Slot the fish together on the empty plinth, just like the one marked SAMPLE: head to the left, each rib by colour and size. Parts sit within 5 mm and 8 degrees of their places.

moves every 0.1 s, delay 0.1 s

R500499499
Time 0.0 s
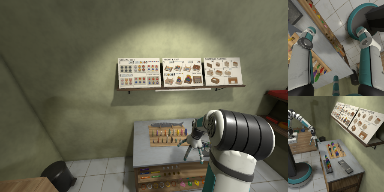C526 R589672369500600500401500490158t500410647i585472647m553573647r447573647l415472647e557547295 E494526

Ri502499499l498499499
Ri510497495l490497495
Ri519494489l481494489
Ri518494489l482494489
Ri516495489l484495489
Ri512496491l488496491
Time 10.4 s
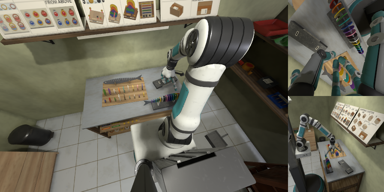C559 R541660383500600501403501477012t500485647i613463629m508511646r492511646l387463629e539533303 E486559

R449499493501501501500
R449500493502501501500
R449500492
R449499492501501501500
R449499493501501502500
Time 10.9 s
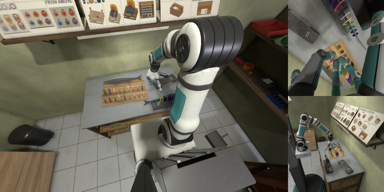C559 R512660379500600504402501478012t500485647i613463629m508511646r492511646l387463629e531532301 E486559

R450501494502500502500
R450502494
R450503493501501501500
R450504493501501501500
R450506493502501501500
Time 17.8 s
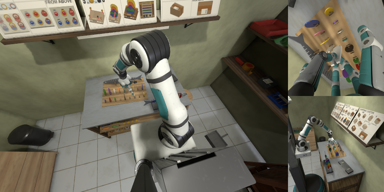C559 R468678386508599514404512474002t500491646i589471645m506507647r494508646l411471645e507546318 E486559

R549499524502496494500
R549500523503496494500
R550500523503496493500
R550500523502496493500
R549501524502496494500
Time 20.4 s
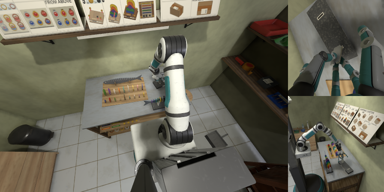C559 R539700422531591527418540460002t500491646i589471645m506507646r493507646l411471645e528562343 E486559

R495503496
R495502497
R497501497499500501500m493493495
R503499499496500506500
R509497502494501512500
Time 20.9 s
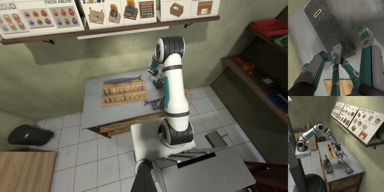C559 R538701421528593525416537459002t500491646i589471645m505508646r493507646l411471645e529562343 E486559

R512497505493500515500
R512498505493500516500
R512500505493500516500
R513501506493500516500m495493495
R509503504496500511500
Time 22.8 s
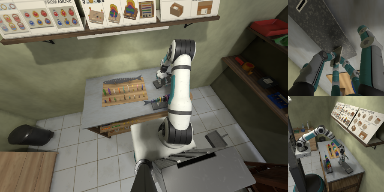C559 R544705424497599510410502457006t500489646i589471645m507509647r492509647l411471645e542568348 E486559

R500493498t500498499m501502499r499501499
R501488499t500498500r499501500
R501482499i503499499l497499499
R500479499i512496493m501501501r500501501l488496493
R500481500t500499501i513496492r500502501l484495491
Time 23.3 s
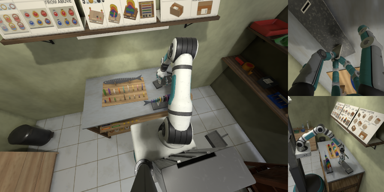C559 R544698424497599511410502457010t500487646i592470643m508511646r491510646l407470644e542563345 E486559

R498486499i513496492m500501501l485495490
R488489496i511496492r500501500l488496491
R475492492t500499500i508497494l495498495
R462494488499502500500i508497494l492498493
R455496486499505501500l493498494
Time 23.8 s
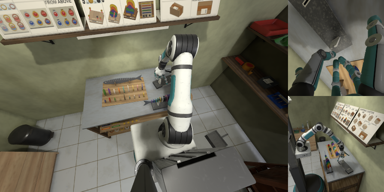C559 R533692421497599510409502458012t500486647i609465632m508512647r492511647l393465634e537559341 E486559

R452497486500505501500i504499497
R451497485500505500500l498499498
R450498485500506500500
R451499485500506501500
R451499485500506501500
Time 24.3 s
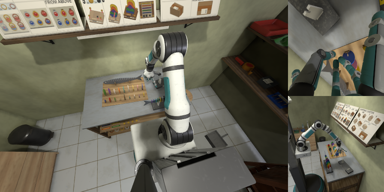C559 R506692413498599510405501468012t500485647i613463629m508512647r492512647l387463629e524556337 E486559

R451499485500505501500
R451500485500505501500
R451500486500506501500
R452500486500506501500
R453501486500505501500
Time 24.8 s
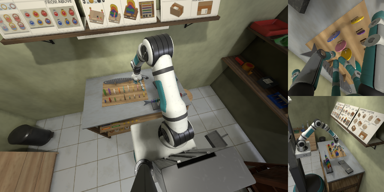C559 R478692405499599511402501479012t500485647i613463629m508512647r492512647l387463629e510557333 E486559

R455502486
R460503487500501501500
R471504490
R481504494
R492503497
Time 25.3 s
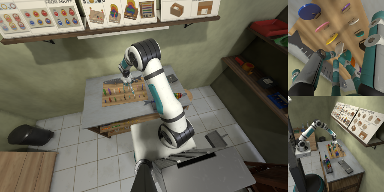C559 R459694400499599511402501482012t500485647i613463629m508512647r492512647l387463629e501561332 E486559

R498500499
hold
hold
hold
R502508499
R502516499500501500500
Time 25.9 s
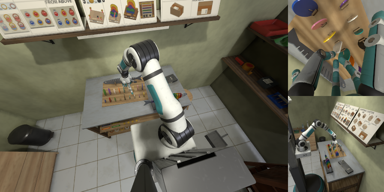C559 R458696400498599511402500482012t500485647i613463629m508512647r492512647l387463629e500562332 E486559

R501518499
R500515499
R501511499
R502506499
R502503499
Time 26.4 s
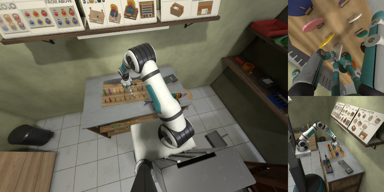C559 R458704399498599511402500483012t500485647i613463629m508512647r492512647l387463629e498566335 E486559

hold
R501499500
hold
Rt500502500m499498500r501498500
Rt500505500m497496500r503496500
R501500499m497496500r503496500
Rt500505500m497495500r504495500
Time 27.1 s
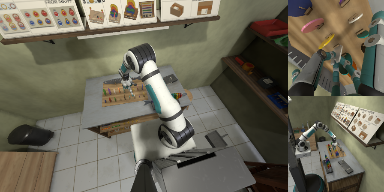C559 R458704399498599511402500483008t500488647i613463629m507510647r493510647l387463629e498567335 E486559

R501500499t500505500m496494501r505494501
Rt500501499r502498499
R501499499t500505496i499500501m496495495r504496495l501500501
R501496500t500509494i496501504m494493492r506493492l504501503
R501493500t500512493i493502506m493492491r508491492l507502506
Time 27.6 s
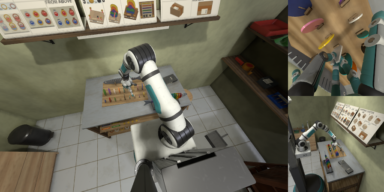C559 R458704399498599511402500483003t500490647i613464629m506507649r493507648l388463630e498567335 E486559

R501488499i493502506m493492493l506502505
R501484499i494502505l506502505
R501482499i494502505l506502505
R501484499i494502505l506502505
R501490499r507490493l506502504
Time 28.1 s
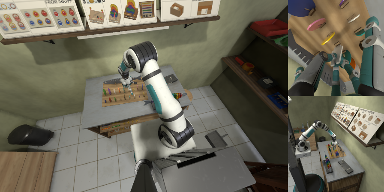C559 R458697399498599511402500483002t500491646i603466637m507507648r494508647l397466637e500562332 E486559

R501496499499500500500l503501502
hold
Rm493492494l503501502
R502497500
R503487500
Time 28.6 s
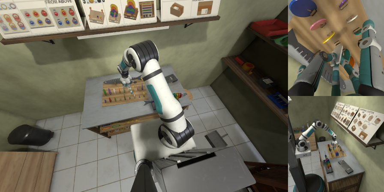C559 R458696399498599510402500482002t500491646i600467640m507507648r494508647l402468641e500562332 E486559

R505475500
R513465503501499499500
R522461507501499498500m493493495
R532465510501498497500
R540473513502497496500
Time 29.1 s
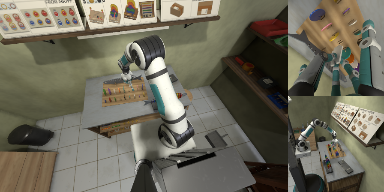C559 R465680402500599511402502481002t500491646i600467640m507508648r494508647l404469642e508552327 E486559

R545480515502497495500
R548487515502497495500
R549492515502496495500
R549495515502496495500t500511494m494493495r508489492
R549498515502497494500
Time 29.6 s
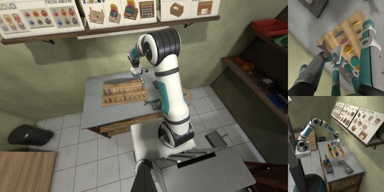C559 R491672411507599515404511475002t500492646i600467640m507508648r494508647l404469642e518548326 E486559

R550499516502497494500
R550500516502497495500
R550500516502497495500
R549500515502497495500
R549501515503497495500
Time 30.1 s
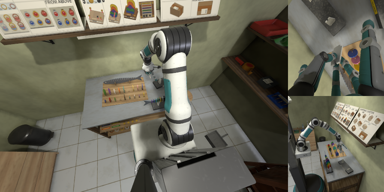C559 R518672420516597519407521469002t500492646i600467640m507508648r494508647l404469642e527549330 E486559

R549503516503497495500
R549504516502497495500m494494496r508488492
R549505515502497494500
R549507515503497494500
R548510515503497495500
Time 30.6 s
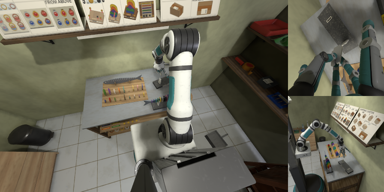C559 R545675429524594524412531465003t500492646i600467640m507508648r494508647l404469642e536553335 E486559

R547512515502497495500
R546516514502497496500
R543521514502498497500
R537527512
R529531509
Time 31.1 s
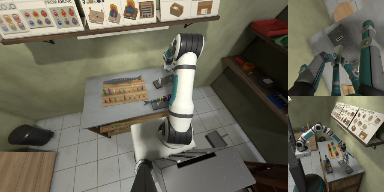C559 R570685438528592528416538462003t500492646i600467640m507508648r494508647l404469642e546563344 E486559

R517529504t501511493r508487490
R507524501
R501516499
R498511498
R498506498
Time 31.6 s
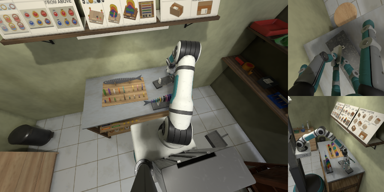C559 R576698440529592528416538462002t500492646i600467640m507508648r494508647l404469642e548571349 E486559

R499503499
R499501499
hold
hold
hold
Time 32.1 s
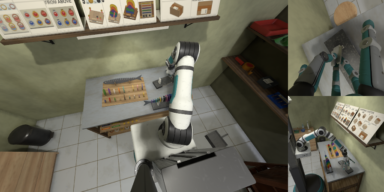C559 R576700440529591528416538462002t500492646i600467640m507508648r494508647l404469642e548571349 E486559

hold
hold
hold
R500499498
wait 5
Rt501511493r509487490
Rt501511493
Rt501511493
Rt501511493m494493495
Rt501511493
R499500500497499500500t501511493
R498501500494498499500t501511493
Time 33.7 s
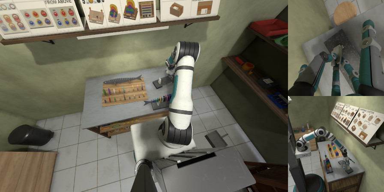C559 R576700440529592527416538461002t500492646i600467640m507508648r494508647l404469642e548572350 E486559

R496502498495498499500t501511493
R494501497t502511493
R494501496t502511493
R496501497500501501500t502511493
R502499500497501507500t502511493
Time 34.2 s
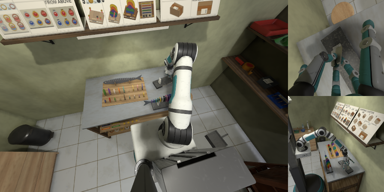C559 R573702438529593523417536458002t500492646i600467640m507508648r494508647l404469642e547573350 E486559

R509497502494500512500t502511493
R512498504493500515500t502511493
R512499505492500516500t502511493
R513502506492500517500t502510493
R513504505493500516500t502510493
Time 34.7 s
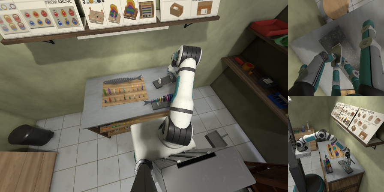C559 R578700441503599510411507455002t500493645i600467640m507508648r495508646l404469642e557581353 E486559

R509508502496500510500t502510494
R503512500t502511494m494494496
R500511499t502511494
R500504499t501510494m492490492r505489493
R500500498t501510494
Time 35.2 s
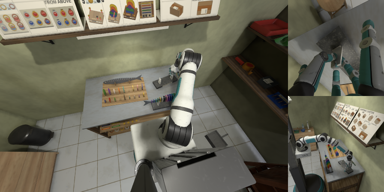C559 R580705442494600506411497455002t500492646i600467640m507508648r495508646l404469642e560588354 E486559

R500499498t502510494m491491493r506488492
Rt502511494m492492494
Rt502511494
Rt501510494m492490493r505489494
Rt502511493m492491493r506488492
Rt502511493
Rt502510494
Rt502510494
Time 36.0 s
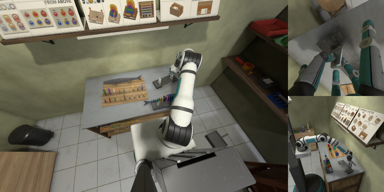C559 R580705442494600506411497455002t500492646i600467640m506508648r495507647l404469642e560588354 E486559

Rt502510494r506488492
Rt502510494
Rt502510494
Rt502510494
Rt502510494
Rt502510494m491491493
Rt502510494
R500501499501499502500t502510494
R500503499502499503500t502510494m492490493r505488493
R500502499502499502500t502510494
Rt502510494m492491493r506488492
Rt502510494
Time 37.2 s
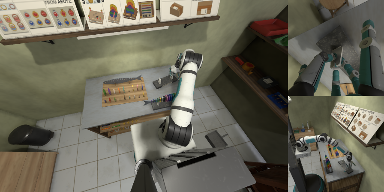C559 R579706442491599508411496454002t500492646i600467640m506508648r494507647l404469642e561588354 E486559

Rt502510494
Rt502510494
Rt502510494
Rt502510494
Rt502510494
Rt502510494
Rt502510494r505487492
Rt502510494
Rt502510494m491491493
Rt502510494
Rt502510494
Rt502510494
Rt501508496m493493495r504491495
Rt500503498m498498498r501497498
R499500499t500499500m500501500r499500500
R499501499
Rt500499500m500501500r499500500
R500499499m500501499r500501499
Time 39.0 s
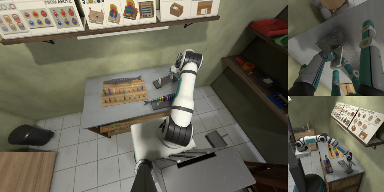C559 R579706442491599508411496454006t500490646i600467640m507510648r493509647l404469642e561588354 E486559

R500497499t500497499m502502499r499503499
R500493499t500496499r498503499
R500488499m501502500
R500482499t500499501i506498496m501502500l492498495
R500479499t500500501i509497493m500501500r500500501l491497493
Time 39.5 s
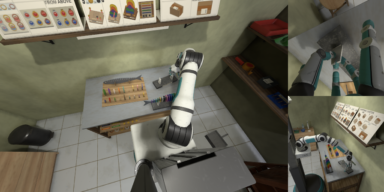C559 R579701442491599508411496454013t500486646i601467639m509512647r491512646l403468642e561585353 E486559

R500478499t500500501i509497493
R497480498i507498494l490497492
R487484498l489497491
R474487497500501500500i504499496
R464490495499505500500m500499499l494498494
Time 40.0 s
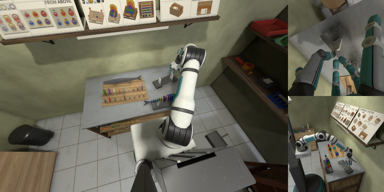C559 R574692441491599509411496455013t500486646i608465633m509512647r491511647l390464632e557578351 E486559

R459493494499510500500
R459495494499514500500
R461496495499517501500l496499496
R462497495498518501500l496499496
R462497495498518500500
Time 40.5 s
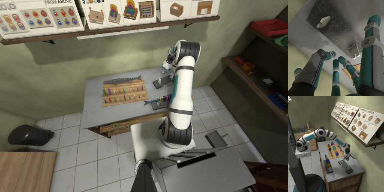C559 R552690439493599508402494481012t500486647i608465634m509511646r491511647l390465632e547571349 E486559

R462497495499518500500
R462497495499518500500
R463498495499518501500
R463499495499519501500
R462498495498519500500
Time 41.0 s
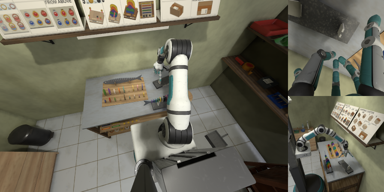C559 R531689436496600508401494516012t500486647i608465634m509511646r491511647l390465632e536568348 E486559

R462498495498518500500
R463498495499518501500
R463498495499518501500
R463498496499518500500
R463499496498518500500
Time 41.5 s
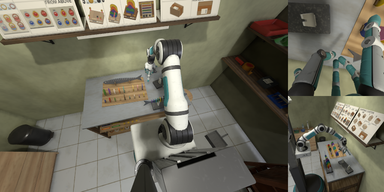C559 R510689434498600507413495549012t500486647i608465634m509511646r491511647l390465632e525568347 E486559

R463499495498518501500
R463499495499518501500
R463499495499518500500
R463499495499518500500
R463499495499518501500
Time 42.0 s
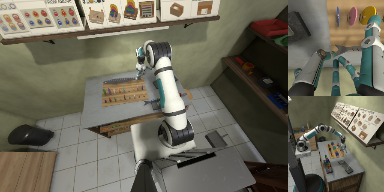C559 R489689432500600504436497576012t500486647i608465634m509511646r491511647l390465632e515572346 E486559

R464499495499518501500
R464499496499518501500
R464499495498519501500
R463499495498519500500
R462500495499517500500
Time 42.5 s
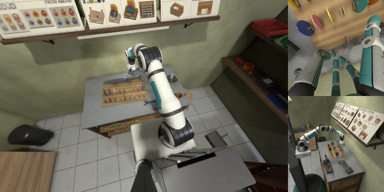C559 R468689429501600501467499594012t500486647i608465634m509511646r491511647l390465632e505578346 E486559

R459500495500513501500
R456500495500509501500
R455502494500505501500
R458503494
R468504496500500500500
